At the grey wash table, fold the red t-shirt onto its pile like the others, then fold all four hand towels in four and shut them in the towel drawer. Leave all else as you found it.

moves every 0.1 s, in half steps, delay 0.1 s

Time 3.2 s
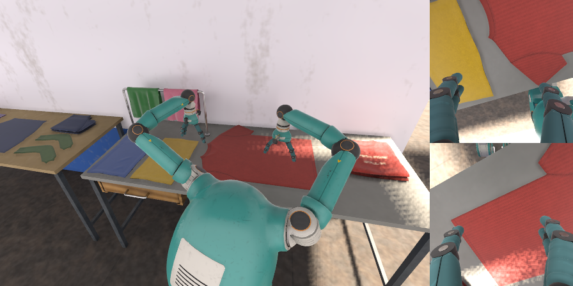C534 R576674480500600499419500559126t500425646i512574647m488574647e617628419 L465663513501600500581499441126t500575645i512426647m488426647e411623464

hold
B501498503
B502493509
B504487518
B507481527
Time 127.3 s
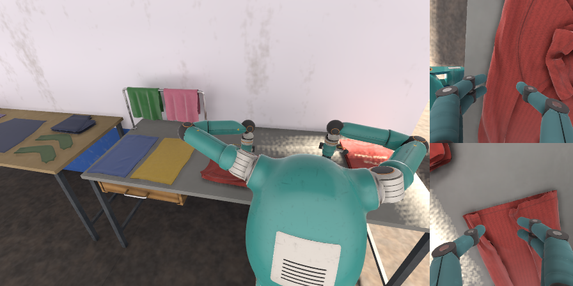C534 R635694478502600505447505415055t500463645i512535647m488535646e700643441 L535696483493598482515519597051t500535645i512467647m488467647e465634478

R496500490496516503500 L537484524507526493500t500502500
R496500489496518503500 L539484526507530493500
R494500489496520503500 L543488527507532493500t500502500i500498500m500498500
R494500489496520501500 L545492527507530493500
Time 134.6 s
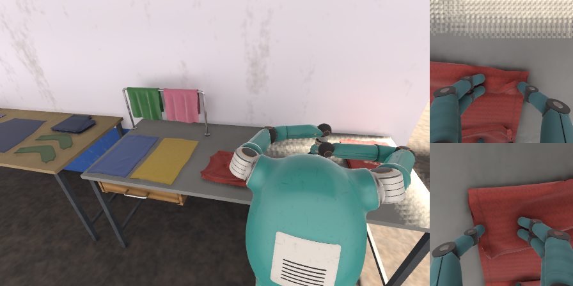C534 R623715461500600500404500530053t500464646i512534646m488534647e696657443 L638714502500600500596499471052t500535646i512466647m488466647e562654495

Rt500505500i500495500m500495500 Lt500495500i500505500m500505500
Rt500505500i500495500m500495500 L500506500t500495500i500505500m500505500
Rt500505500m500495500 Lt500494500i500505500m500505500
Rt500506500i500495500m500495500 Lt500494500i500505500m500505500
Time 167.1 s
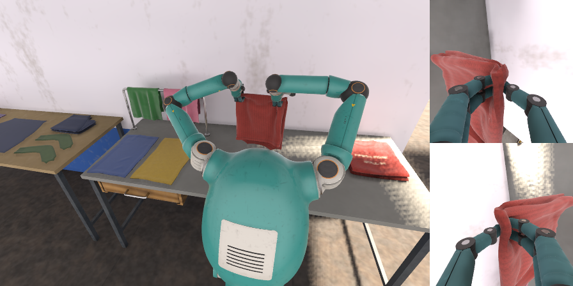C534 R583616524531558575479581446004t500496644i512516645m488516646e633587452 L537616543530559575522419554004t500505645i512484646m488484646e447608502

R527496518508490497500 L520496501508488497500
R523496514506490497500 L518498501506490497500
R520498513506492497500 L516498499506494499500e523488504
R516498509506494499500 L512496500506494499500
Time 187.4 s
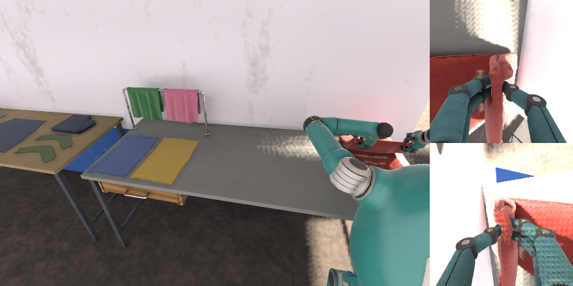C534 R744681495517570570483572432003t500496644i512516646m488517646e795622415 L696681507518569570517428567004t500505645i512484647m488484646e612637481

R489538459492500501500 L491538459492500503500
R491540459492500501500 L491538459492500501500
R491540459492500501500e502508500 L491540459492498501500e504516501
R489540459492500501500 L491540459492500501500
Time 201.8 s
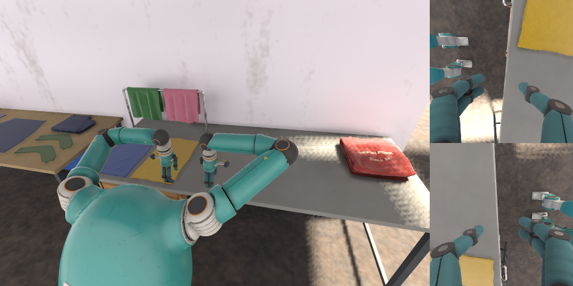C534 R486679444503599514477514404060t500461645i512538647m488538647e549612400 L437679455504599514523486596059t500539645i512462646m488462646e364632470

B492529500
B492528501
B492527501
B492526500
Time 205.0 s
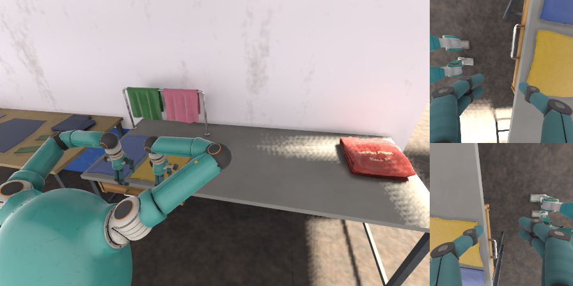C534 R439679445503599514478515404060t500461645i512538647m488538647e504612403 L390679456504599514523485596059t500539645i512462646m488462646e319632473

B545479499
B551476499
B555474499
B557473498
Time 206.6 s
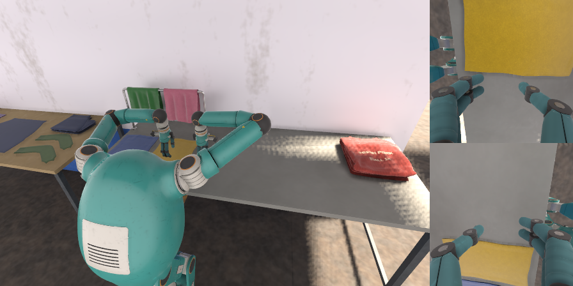C534 R480679494503599514477514404060t500461645i512538647m488538647e542612450 L431679506504599514524486596059t500539645i512462646m488462646e358632522

hold
hold
R495502505 L495502505
R488506512t500499500i500501500m500501500 L488506512t500501500i500499500
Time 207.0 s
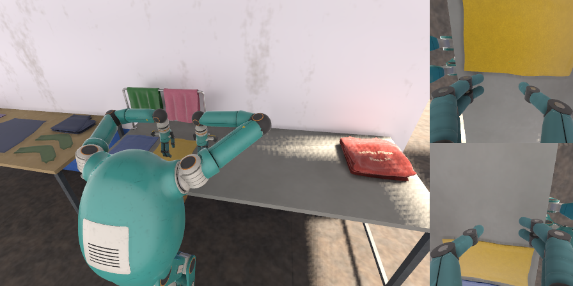C534 R480679495503599514477514404060t500461645i512538647m488538647e542612450 L431679506504599514524486596059t500539645i512462646m488462646e358633522

R474512525498500500500 L478512524498500500500
R461518535496500501500m500502500 L468518536496500501500t500502500i500498500m500498500
R451524547494500501500t500499500i500501500 L457524546494500501500
R446526554494500501500t500498500i500502500m500502500 L452526553494500501500t500502500
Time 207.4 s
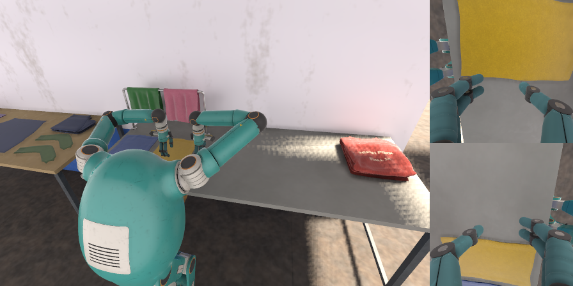C534 R473682501503599512477512404061t500460645i512538647m488539647e535614462 L426683512503599512524488596061t500540645i512461646m488461646e349635521

R443528557496500501500e445512567 L449528556496500501500
R441528557496500503500i500502500 L447528556496500503500t500502500i500498500m500498500
R441526557496500503500t500499500m500501500 L449528556494500503500
R441526557496500501500t500499500i500502500m500502500 L449526556494500501500
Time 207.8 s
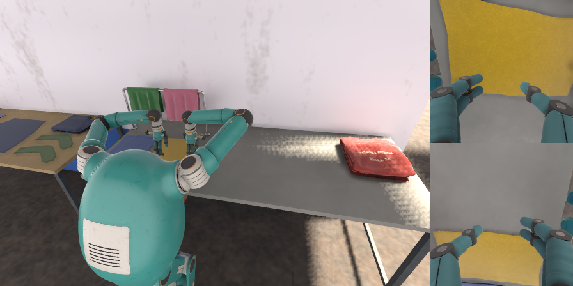C534 R459689515502600507476507403064t500459645i512540647m488540647e522619476 L413689526502600507524493597065t500542645i512460646m488460646e337639519

R441528557496500501500t500499500 L447528556496500501500
R441528557496500503500t500498500m500502500 L447528556496500501500t500501500i500498500m500498500
R441528557496500503500i500501500e432522538 L449528556496500503500
R443528555496500501500i500501500 L450528553496500503500t500502500
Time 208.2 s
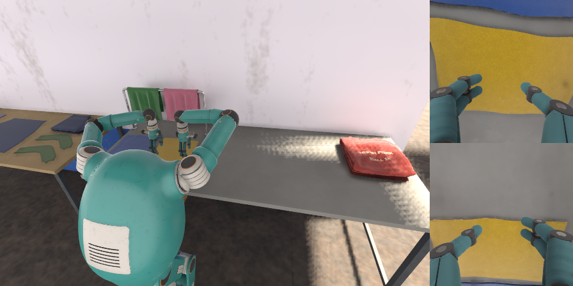C534 R445696527501600502476503403067t500457645i512542647m488542647e507625486 L401696539501600503524497597067t500543645i512458646m488458646e329642515

R449524547498500500500t500499500m500501500 L456524548496500501500
R460522537498502500500i500501500 L464522539496500501500
R474512527 L476512525
R485508517500500502500 L486506515
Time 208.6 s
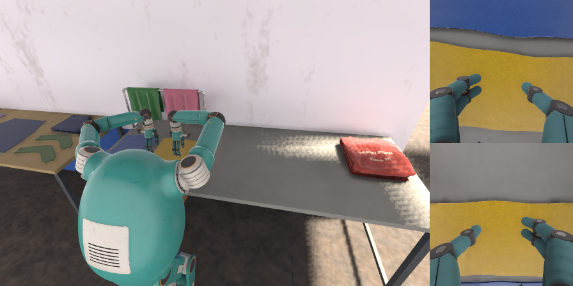C534 R436700536501600500475500403069t500456645i512542647m488542647e494629491 L393700547501600500524500597069t500544645i512458646m488458646e326643514

R493502507 L493502507
L498502502
hold
R500500500
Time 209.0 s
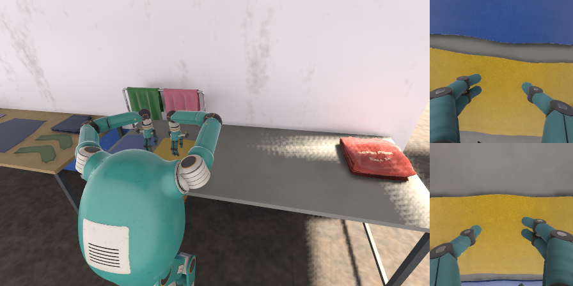C534 R435700537500600500476500403069t500456645i512542646m488542647e493630492 L393701548500600500524499597069t500544645i512458646m488458646e325643514

hold
R500504500 L502504500
R502508500 L502508500498502500500
R504516499500502500500 L502516500
R506522499 L502522500500502500500
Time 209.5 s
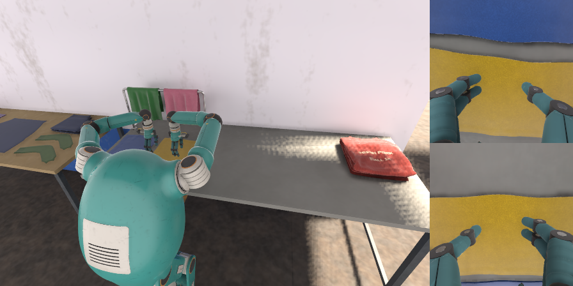C534 R436703537500600500475500403069t500456645i512542646m488542647e494631492 L393703548500600500525500597069t500544645i512458646m488458646e326644514

R506526497500502500500 L504526499
R506528497 L504526497500502500500
R506528497500502500500 L504526499500502500500
R504528497500504500500e502508500 L504526499500502500500
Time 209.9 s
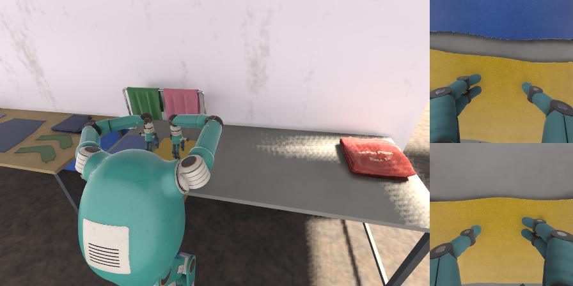C534 R437709536500600500473500404069t500456645i512542646m488542647e495634492 L394709548500600500526500596069t500544645i512458646m488458646e326647514

R504526499 L502526500500504500500
R504522499500502500500 L502524500
R504518497 L502518500
R504510497 L502512500
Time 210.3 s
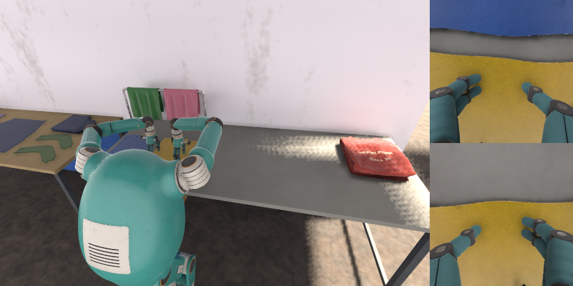C534 R438714536500600500472500404069t500456645i512542646m488542647e495636492 L394714548500600500528500596069t500544645i512458646m488458646e327649514

R502506500
hold
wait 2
L500502500
R500504500 L500504500
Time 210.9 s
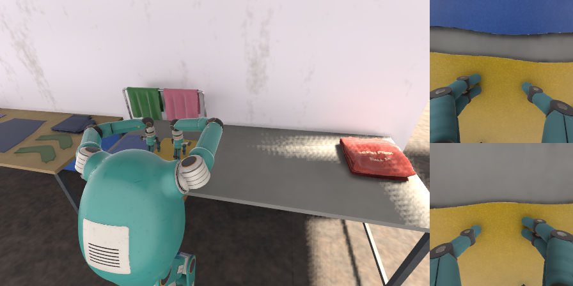C534 R438714536500600500472500404069t500456645i512542646m488542647e495637492 L394714548500600500528500596069t500544645i512458646m488458646e327650514

R500506500 L500508500
R500506500 L500508500
R500506500 L500506500
R500508500 L500508500
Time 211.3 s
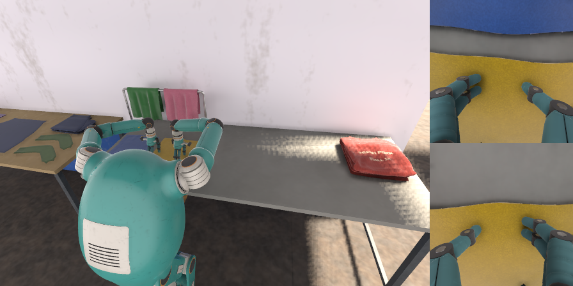C534 R438715536500600500472500404069t500456645i512543646m488542647e495638492 L394715548500600500528500596069t500544645i512457646m488458646e327650514

R500508500 Lm500499501
Li500499501
Lt500500501
hold
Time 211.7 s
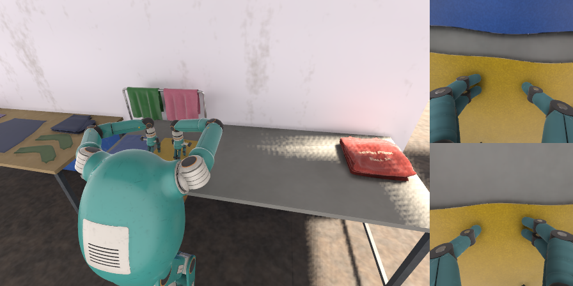C534 R438716536500600500472500404069t500456645i512542646m488542646e495638492 L394715548500600499528501596069t500544646i512457647m488457647e327650514

hold
Rt500505500i500495500m500495500 Lt500495500i500505500m500505500
hold
Rt500505500 L500506500
Rt500505500i500495500m500495500 Lt500495500i500505500m500505500
Rt500505500i500495500m500495500 Lt500495500i500505500m500505500
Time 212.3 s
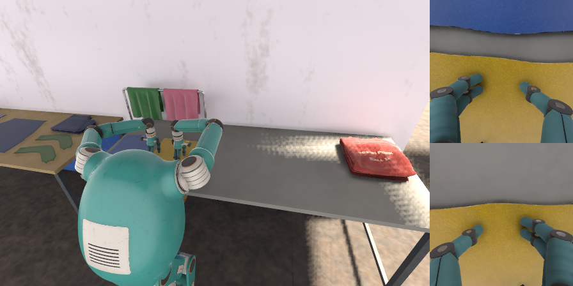C534 R438716535500600500472500404061t500461645i512539646m488539646e495638492 L395715548500600499528501596062t500540646i512461646m488461647e327650514

Rt500505500 Lt500495500i500505500m500505500
Rt500505500i500495500m500495500 L498506500t500495500i500505500m500505500
Rt500505500 Lt500495500i500505500m500505500
Rt500505500i500495501m500495501 Lt500495500i500505500m500505500
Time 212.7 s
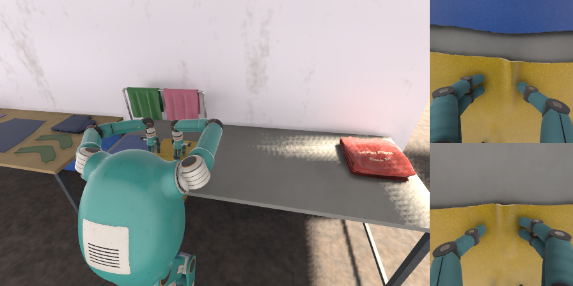C534 R438716536500600500472500404053t500466645i512536646m488536646e495638492 L395715548500600499528500596054t500535646i512464646m488464646e327650514

Rt500505500m500495501 Lt500495499i500505500m500505500
Rt500505500i500496501 Lt500494499i500505500m500505500
Rt500505500i500495500m500495500 L498508502t500495500m500505500
Rt500505500i500495500m500495500 Lt500496500i500504500m500505500
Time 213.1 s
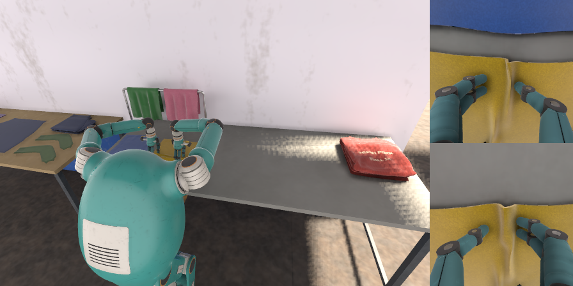C534 R438715535500600500472500404043t500472645i512532647m488532647e495638492 L394715548500600499528500596042t500529645i512469646m488469646e327650514

Rt500505500i500495500m500495500 Lt500496500i500504500
Rt500505500i500495500m500495500 Lt500495500i500504500m500505500
Rt500505500i500495500m500495500 Li500504500
Rt500505500i500495500m500495500 L500506502t500496500m500504500
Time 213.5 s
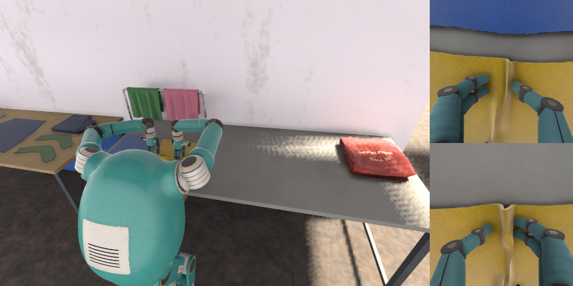C534 R438715536500600500472500404034t500477645i512528646m488528647e495638492 L394715548500600499528501596035t500525645i512472646m488472646e327650514

Rt500505500i500495500m500495500 Lt500496500i500504500m500504500
Rt500505500i500495500m500495500 Lt500496500m500504500
Rt500505500i500496500m500495500 Lt500496500i500504500m500504500
Rt500505500i500496500m500495500 L498508500t500496500m500504500
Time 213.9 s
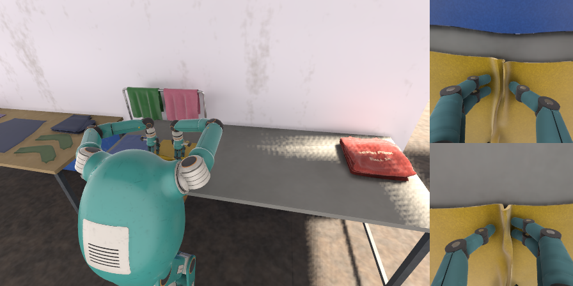C534 R438715536500600500472500404022t500483646i512523646m488523646e495638492 L395715548500600499528500596027t500520645i512476646m488476646e327650514

Rt500505500i500496500m500495500 Lt500496501i500503501m500504501
Rt500505500i500496500 Lt500496501i500503501m500504501
R500508502t500505500i500496501m500496501 Lt500495500i500503501m500504501
Rt500505500i500496501m500496501 L498508502t500494499i500504500m500505500
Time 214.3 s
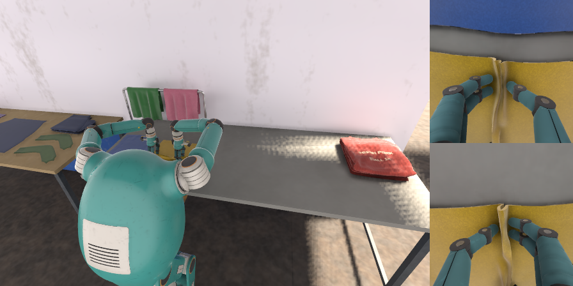C534 R438716536500600500472500404014t500488646i512519646m488519646e495638492 L394715548500600500528500596020t500516646i512478646m488479647e327650514

Rt500505500i500496500m500496500 Lt500494499i500505500m500506500
R502508502t500505500i500495500m500495500 L500506502t500495500
Rt500506500i500495500m500494500 Lt500495500i500504500m500505500
R502506502t500506499 L500508502t500495500i500504500m500506500
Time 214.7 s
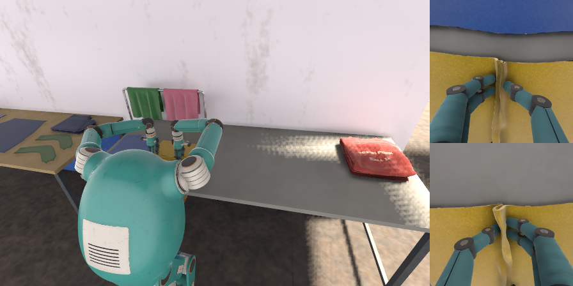C534 R438715536500600500472500404005t500492646i512515647m488515647e495638492 L395715548500600499528500596010t500511646i512483646m488483647e327650514

Rt500502499i500495500m500494500 Lt500494499i500505500
Ri500494499m500498499 Lt500498499m500502499
Ri500493499 L498508500i500505500
Ri500496499 Li500506500m500501499
R502506502t500508497i500495498m500494498
Rt500513495i500492497m500490497 L498506502t500494498i500503499m500503499
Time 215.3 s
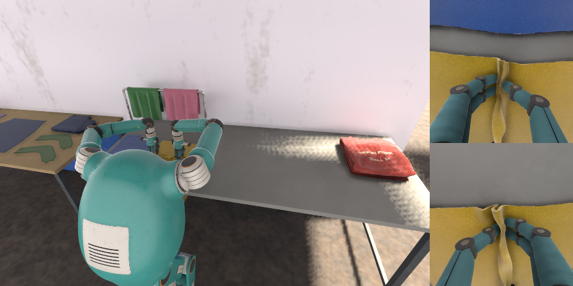C534 R438715536500600500472500404004t500492647i512513647m488514647e495638492 L395715548500600500528500596009t500511646i512486647m488484647e327650514

Rt500516492i500489495m500487495 Lt500489496i500506497m500507498
Lt500485493i500510495m500511496
Rm500488496 Lt500485493
Ri500489496 L498508500
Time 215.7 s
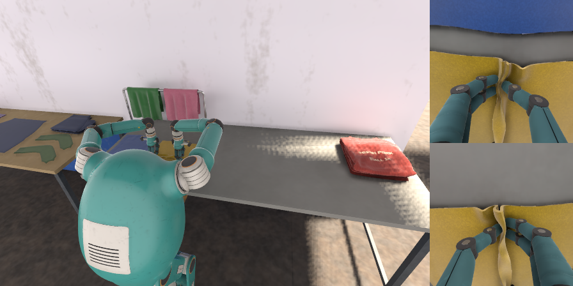C534 R438715536500600500472500404002t500494646i512513647m488513647e495638492 L395715548501600500528500596005t500508646i512487646m488485646e327650514

R502508500
hold
hold
hold
L498508500
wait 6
R500504500 L498506500
R500502500 L498504500
R502498502 L498500500
R502492500 L498494500
R500486500 L500486500
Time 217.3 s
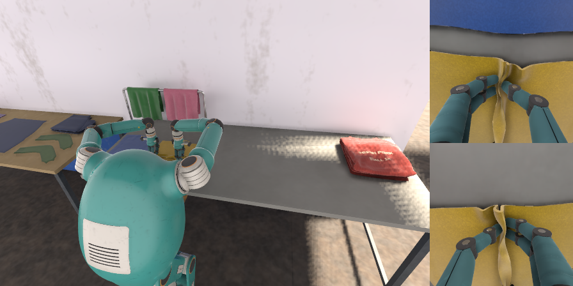C534 R438715536500600500472500404002t500494646i512513647m488512647e495637492 L394715548500600500528500596004t500508646i512487646m488485646e327650514

R500480500 L500480500
R502476500 L500476500
R500472500 L500474498
R500468500 L500470500
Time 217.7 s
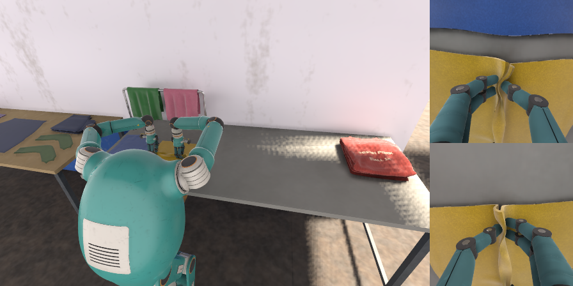C534 R438709536500600500472500404002t500494646i512513647m488512647e496635491 L395709548500600500528500596004t500508646i512487646m488485646e327648514

R500466498 L500464500
R500464498 L500462500
R500460498 L498460500
R500456500e498472498 L500458500
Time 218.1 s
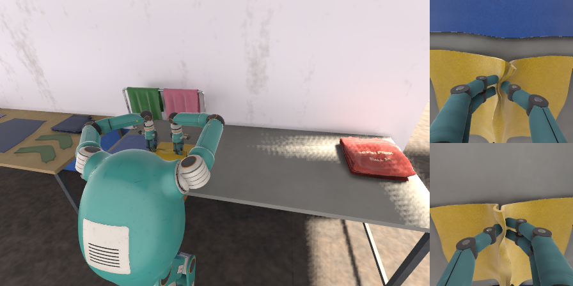C534 R438701536500600501472501404002t500494646i512513647m488512647e496630491 L394701548500600500528500596004t500508646i512487646m488485646e327644514

R500456498e499470496 L500456498
R500454498 L500454498
R500454498498502500500 L500454498
R500458498 L500458498
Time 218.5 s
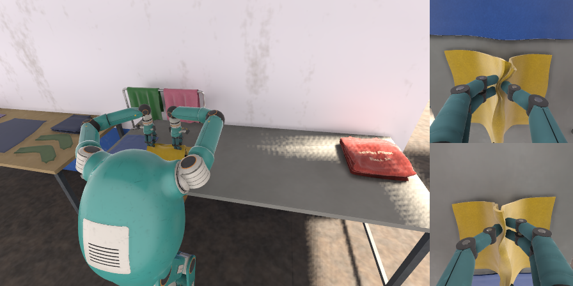C534 R438689535500600500471500404002t500494646i512513647m488512647e496625490 L394689547500600500528500596004t500508645i512487646m488485646e327639514

R500460498 L500460500500502502500
R500462498 L500462500
R499462496 L500464498
R497464492500504500500 L500464498500502500500
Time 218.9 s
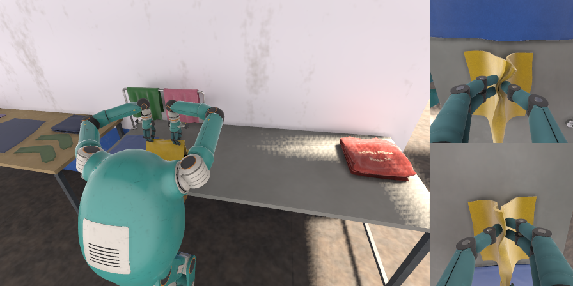C534 R438681534500600500471500404002t500494646i512513647m488512647e496621489 L394681547499600500529500596004t500508645i512487646m488485646e328636515

R494464489500508500500e497474494 L500464500500508500500
R493464483500512500500e501472492 L498464500500512500500
R492464477500514500500e501472492 L500464500500514500500
R489466473500518500500 L500466502500518500500
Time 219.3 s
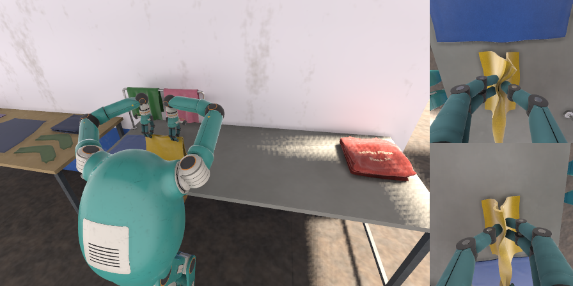C534 R436674531500600500463500407002t500494646i512513647m488512647e497615487 L394674547500600501537500593004t500508645i512487646m488485646e328632515

R487468474498520500500 L500468502498520500500e504478499
R485470472498522500500 L502472502498522500500e504468497
R485474470500524498500 L502474502500524500500
R482476467500524500500 L504476501500526500500
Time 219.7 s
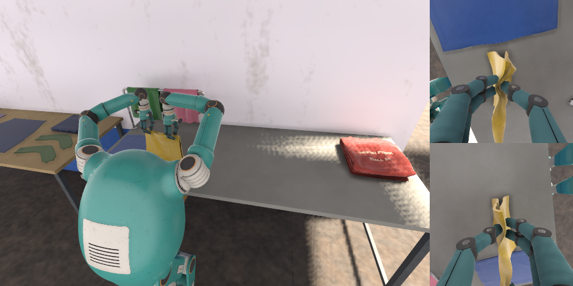C534 R432666524501600500446500416002t500494646i512513647m488512647e496610486 L395667548499600500554500584004t500507645i512487646m488485646e329627514

R480482469500526500500 L504482501500526500500e508484501
R481488471498526500500 L504486501500524500500e504478497
R481492471498524500500 L504490501500524500500e504482497
R479496473500524500500 L506496501500524500500
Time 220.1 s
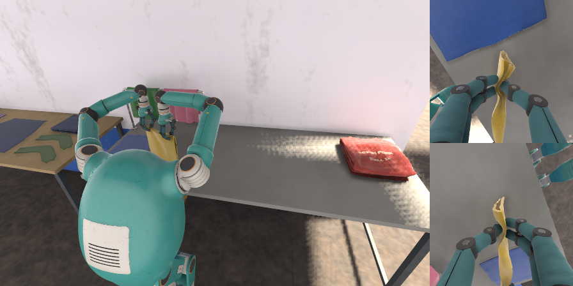C534 R428663517500600500431500428001t500494646i512513647m488512647e495606485 L396664548499600500569500572003t500507645i512487646m488486646e331623514

R479496473500524500500 L508498501500524500500
R479500473498526500500 L508502501500526500500
R475498474500526500500 L508496501500528500500
R473498474500528500500e483482495 L508496499500528500500
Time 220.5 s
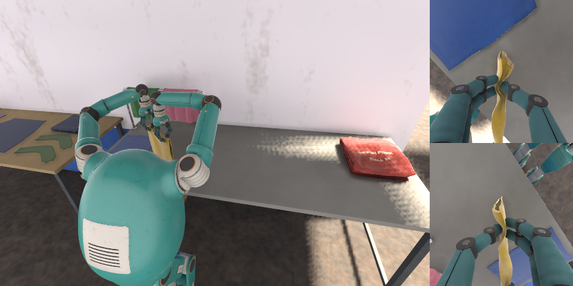C534 R423663511501600500418500443001t500494646i512513647m488512647e492604484 L398663548499600500582501557003t500506645i512487646m488486646e332623515

R473498474500528500500 L510498498500528500500
R471498475500530500500 L512500498500530500500
R469498475500530502500 L514498498500530500500
R468500477500532502500 L515500495500532500500e506488499
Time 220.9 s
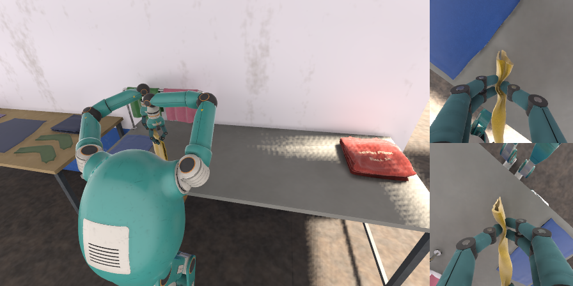C534 R416663506500600500407500464001t500494646i512513647m488512647e488600483 L400663547499600500593501537002t500506645i512487646m488486646e335624516

R468498477500532500500 L515498493500532500500e506480497
R466498480500532500500 L515498493500532500500e510486500
R466500482498532500500 L515500491500532500500
R469500483498532500500 L515500491500532500500
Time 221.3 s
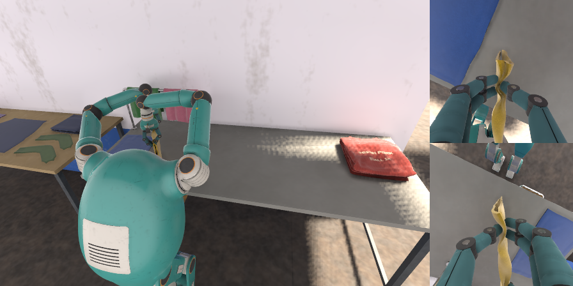C534 R409663501501600499401500488001t500494646i512513647m488512647e481597483 L404663545499600501599501513002t500506645i512487646m488487646e336621516

R469498487500530500500 L515498491500530498500
R472500489500526502500 L514500489500526500500
R474500488500524502500e474486492 L512500490500524500500
R478500492500522500500 L512500490500522500500
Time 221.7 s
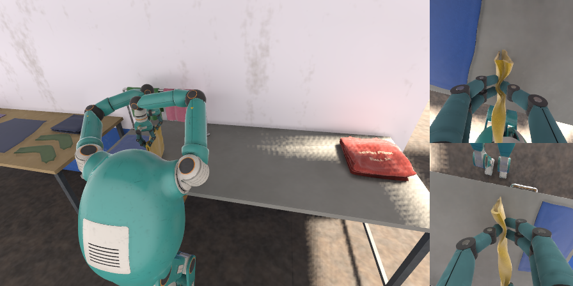C534 R404663499500600499400500506001t500494645i512513647m488512647e475595482 L406663544499600501600501494002t500506645i512487646m488487646e338622517

R479498494500520500500 L510498490498520500500
R481500495500516500500 L509498492500518500500
R485500496500514500500 L507500493500514500500
R487500498500512500500 L505502493500512500500
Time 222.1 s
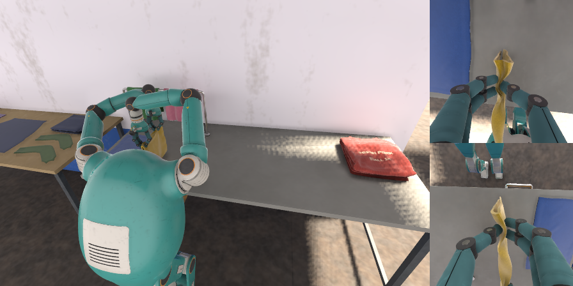C534 R399663498500600499402501520001t500494645i512513647m488512647e471594481 L408663541499600500598501480002t500506645i512487646m488487646e340622517

R491500497500510500500 L505500495500510500500
R493500497 L504500497500506500500
R496500499500502500500 L502500500500504500500
hold
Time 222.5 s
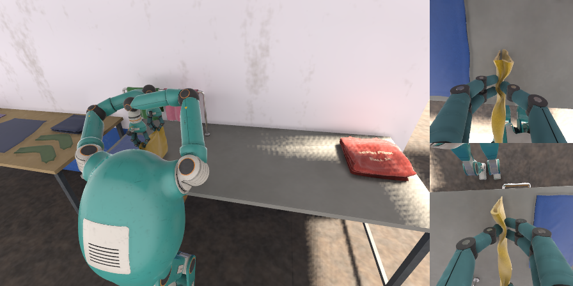C534 R398663498501600499403501524001t500494645i512513647m488512647e469594481 L409663541499600500597501476002t500506645i512487646m488487646e340622517

L500500500
hold
hold
hold
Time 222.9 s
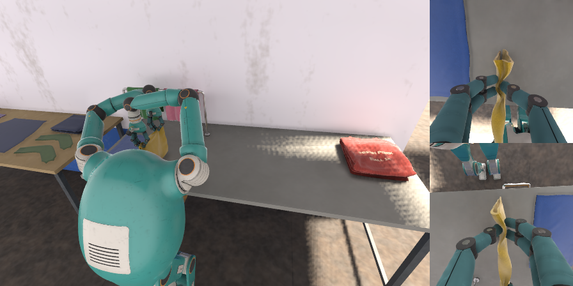C534 R398663498501600499403501524001t500494645i512513647m488512647e469594481 L409663541499600500597501476002t500506645i512487646m488487646e340622517

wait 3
R504502499500502502500 L504502499
R511504496 L510504498500500502500
R521510494501500504500 L521510494501500504500
R529516493503500506500 L531514493501500506500
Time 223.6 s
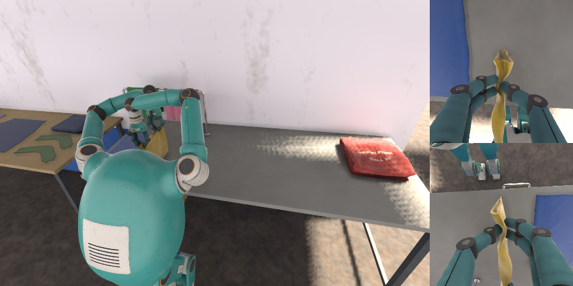C534 R400663497499600500403499525001t500494645i512513647m488512647e473594481 L410664540498600501597502476002t500506645i512487646m488487646e342622518

R539522489503500508500 L539522491501500506500
R545526488502500510500e560502498 L545526490501500508500e546492506
R549532487501500508500e562504495 L549530489501500508500e551484503
R550534485501500508500e560508494 L551532487503500508500e553494503
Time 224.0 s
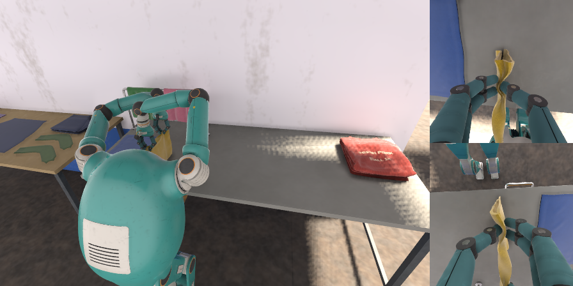C534 R408669495493600502403493525001t500495645i512513647m488512647e485594480 L419669538493600501597508476002t500506645i512487646m488487646e353621519

R548536485501500508500 L549538487503500506500
R549536487501500508500 L547536490503500506500
R549540487501500506500 L547538490501500506500
R549540487501500506500 L549538489501500506500
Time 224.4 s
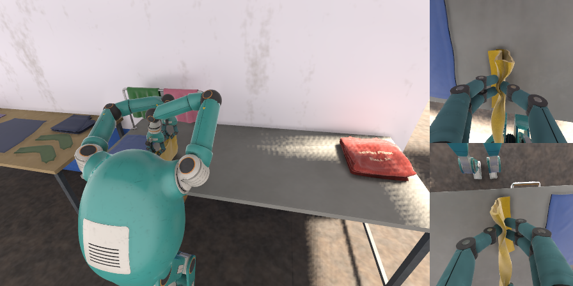C534 R419677492487599503404487525001t500495645i512513647m488512647e499598479 L430677536487599503596513477002t500506644i512487646m488487646e365624521

R549540487501500506500 L549540487503500506500
R549540487501500506500e552514485 L549540487503500506500
R547540488501500506500 L549540487501502506500
R547540488503500506500 L547540490501502504500
